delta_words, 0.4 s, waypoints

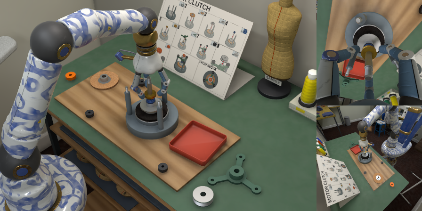R -77 931 1143, -1 100 0, 74 0 68, 48, tips 0 -31 146, 28 16 146, -28 16 147. Base. Camera 1872, -4 66 75, 100 5 0

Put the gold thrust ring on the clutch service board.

R down 7 tipaway 0 close 3t500502500i498499500m503498500 B500500500
